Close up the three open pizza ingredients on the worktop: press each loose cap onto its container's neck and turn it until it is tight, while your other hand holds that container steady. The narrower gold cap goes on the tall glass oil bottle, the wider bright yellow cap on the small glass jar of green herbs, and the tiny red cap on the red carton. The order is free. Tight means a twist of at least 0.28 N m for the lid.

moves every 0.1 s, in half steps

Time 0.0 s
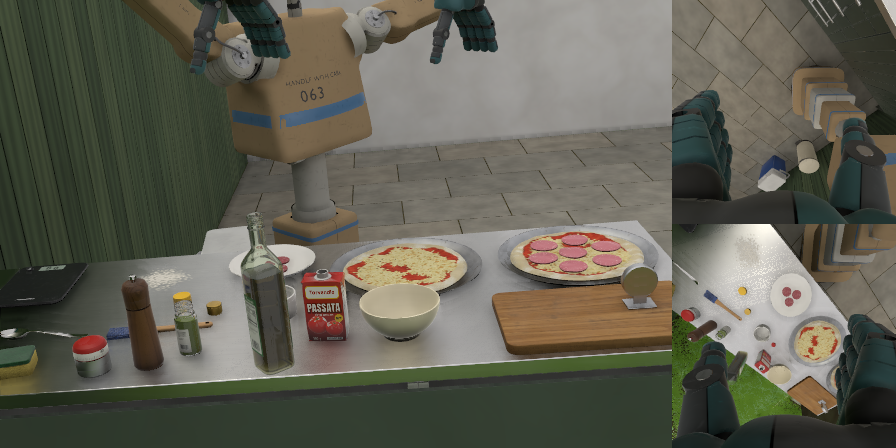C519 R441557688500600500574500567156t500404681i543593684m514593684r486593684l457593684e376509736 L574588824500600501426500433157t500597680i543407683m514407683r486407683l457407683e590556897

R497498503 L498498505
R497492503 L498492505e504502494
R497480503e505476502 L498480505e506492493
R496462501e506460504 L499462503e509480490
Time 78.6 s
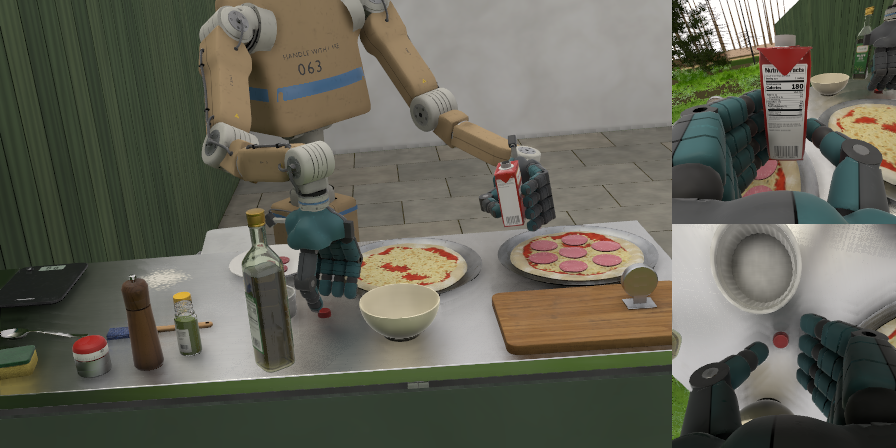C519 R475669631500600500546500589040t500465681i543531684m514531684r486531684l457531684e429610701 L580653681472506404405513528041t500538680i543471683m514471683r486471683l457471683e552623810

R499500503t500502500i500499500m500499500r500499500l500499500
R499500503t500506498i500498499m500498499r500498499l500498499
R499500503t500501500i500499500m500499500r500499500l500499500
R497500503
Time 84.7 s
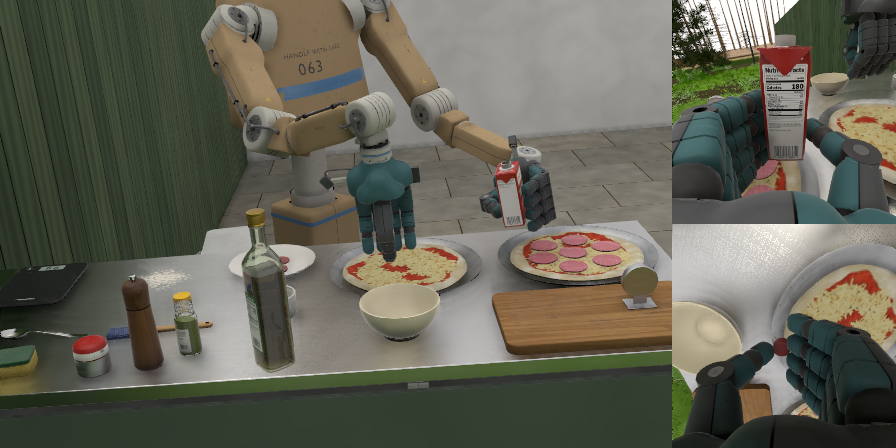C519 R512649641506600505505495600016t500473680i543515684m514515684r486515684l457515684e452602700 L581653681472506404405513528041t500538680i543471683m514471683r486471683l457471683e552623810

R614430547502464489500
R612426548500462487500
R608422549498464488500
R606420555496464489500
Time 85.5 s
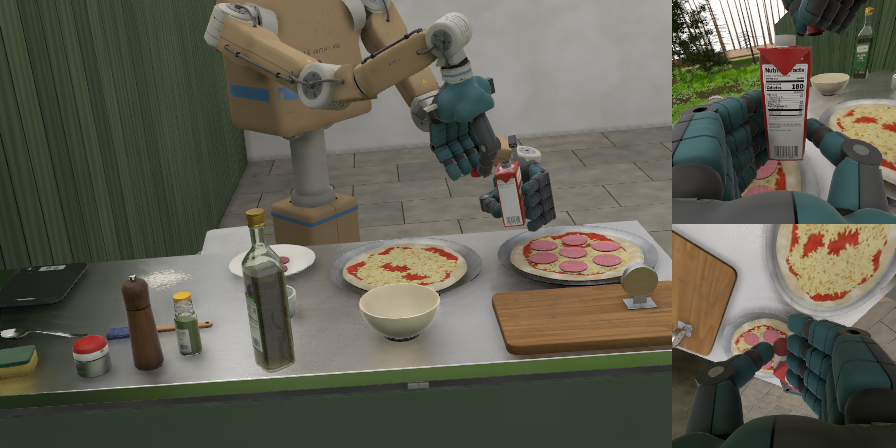C519 R560618665516599506450503587016t500473680i543515684m514515684r486515684l457515684e484581708 L581653681472506404405513528041t500538680i543471683m514471683r486471683l457471683e552624810

R589454595490466495500
R577468591491470499500
R565478583491472499500
R542488561494480500500
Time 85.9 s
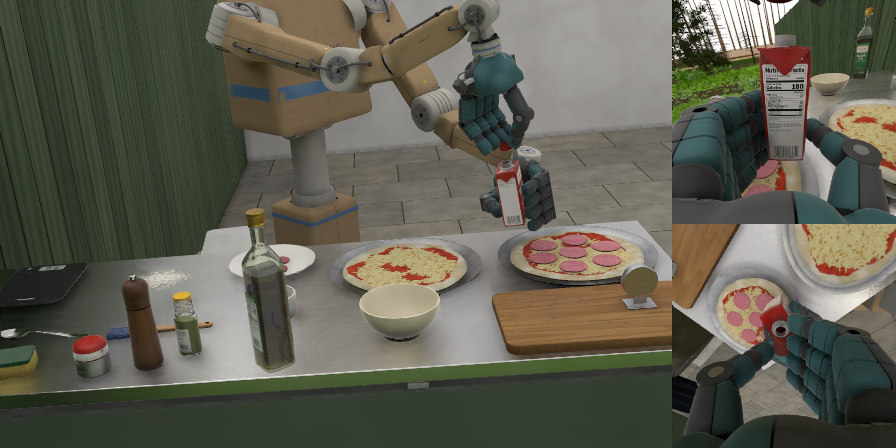C519 R577613683515599503432509573016t500473680i543515684m514515684r486515684l457515684e496576719 L581653682472506404405513528041t500538680i543471683m514471683r486471683l457471683e552624810

R522492541496488500500
R505494519
hold
R494498502502500499500
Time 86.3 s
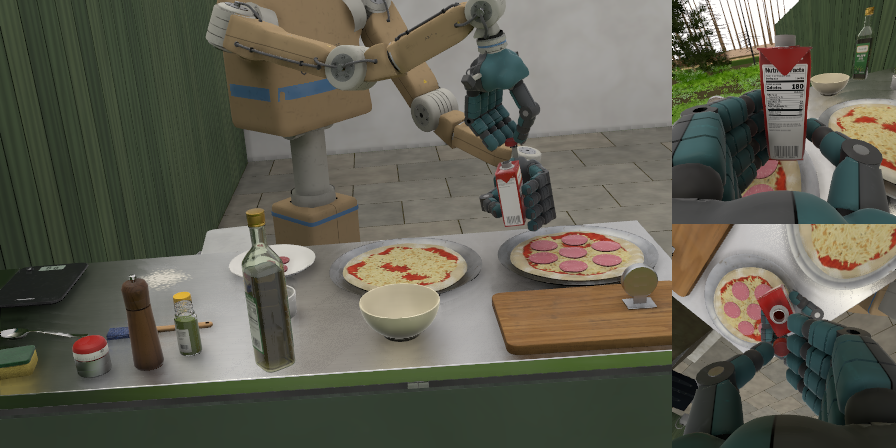C519 R579612686515599502430510570016t500473680i543515684m514515684r486515684l457515684e499575722 L581653681472506404405513528041t500538680i543471683m514471683r486471683l457471683e552624810

hold
hold
R491498499
R487502494
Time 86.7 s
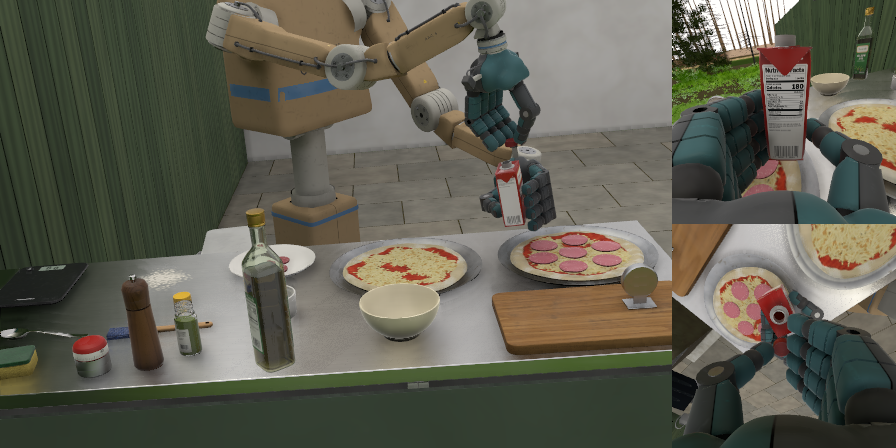C519 R579613686515599502430509570016t500473680i543515684m514515684r486515684l457515684e499575722 L581653681472506404405513528041t500538680i543471683m514471683r486471683l457471683e552624810

R484506487
R480510482500498500500
R480512480
R480514482
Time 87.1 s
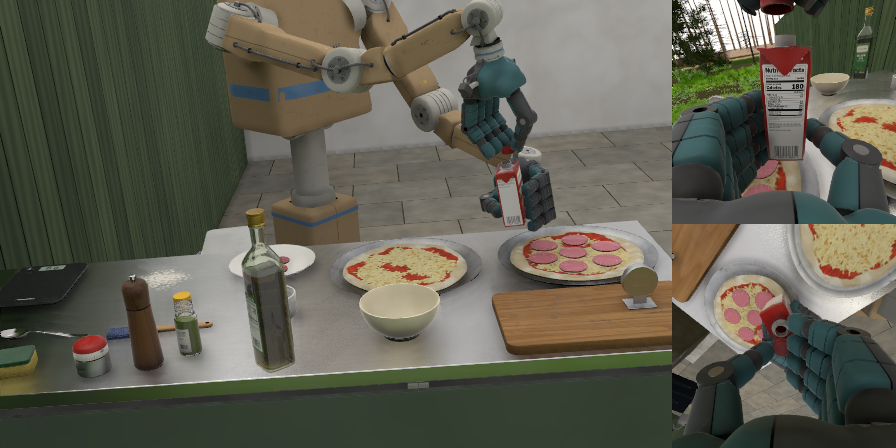C519 R576616681515599503429509570016t500473680i543515684m514515684r486515684l457515684e497576720 L581653681472506404405513528041t500538680i543471683m514471683r486471683l457471683e552624810

R482512485
R486510490
R490506497
R494504500
